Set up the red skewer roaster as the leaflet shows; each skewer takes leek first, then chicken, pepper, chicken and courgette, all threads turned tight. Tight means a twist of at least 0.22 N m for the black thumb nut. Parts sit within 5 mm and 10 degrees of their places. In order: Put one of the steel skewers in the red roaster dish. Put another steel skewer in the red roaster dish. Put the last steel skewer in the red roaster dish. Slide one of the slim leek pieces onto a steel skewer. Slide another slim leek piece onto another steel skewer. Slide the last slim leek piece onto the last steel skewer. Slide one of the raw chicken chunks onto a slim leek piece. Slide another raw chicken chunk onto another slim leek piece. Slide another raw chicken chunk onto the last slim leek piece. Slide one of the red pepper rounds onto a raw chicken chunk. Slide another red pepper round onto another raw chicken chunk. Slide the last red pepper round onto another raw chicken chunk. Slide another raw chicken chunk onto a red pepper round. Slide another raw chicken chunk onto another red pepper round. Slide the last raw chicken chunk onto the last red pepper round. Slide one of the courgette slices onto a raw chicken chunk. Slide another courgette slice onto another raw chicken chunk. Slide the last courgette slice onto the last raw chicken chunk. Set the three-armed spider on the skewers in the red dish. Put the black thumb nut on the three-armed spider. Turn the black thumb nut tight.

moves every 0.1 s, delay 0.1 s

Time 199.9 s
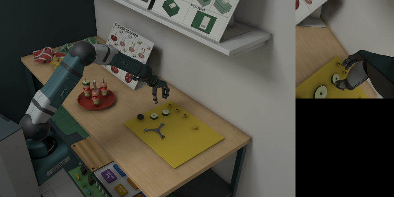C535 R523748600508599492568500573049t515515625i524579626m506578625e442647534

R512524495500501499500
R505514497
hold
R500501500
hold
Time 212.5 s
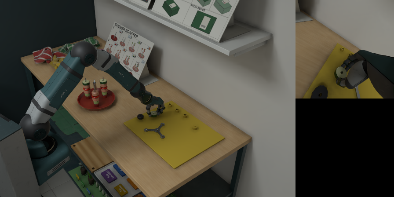C535 R512761590494599511589500546031t515523624i523570625m506568625e443647531

R476459511500495500500
R464465517500493500500t500505500i500497500
R456471523500491500500
R452476525500490500500m500498500
R451478525500490501500
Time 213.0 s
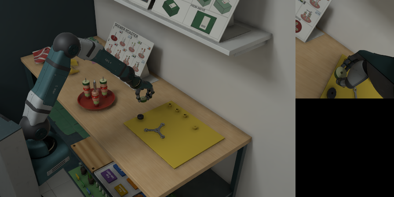C535 R494741599494599510582499558031t515523625i524570625m506568625e426634526

R450478525500490501500
R449478526500489501500
R448479526500488500500
R448479525500488500500
R447480523500489501500
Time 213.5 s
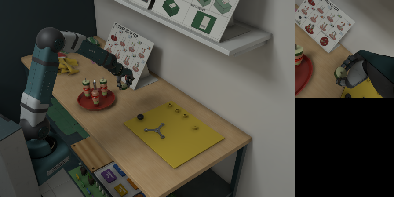C535 R471731610492599509570499571031t515523625i524570625m506568625e416629524

R444485518500489501500
R442490512500488501500
R442497506500489500500
R446503502500490501500
R459511501500492501500
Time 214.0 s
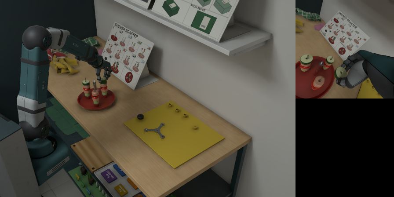C535 R443725616491599507555499584031t515523625i524570625m506568625e406626519

R474515501500495501500
R487511502
hold
hold
R499500500
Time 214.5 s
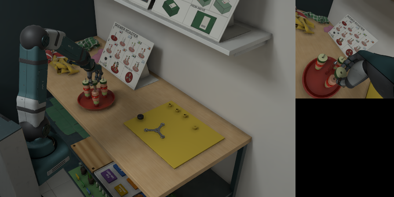C535 R434729616489599506550500587031t515523625i524570625m506568625e403625519

hold
hold
R501502499
R501505499
R501509499
R501513499
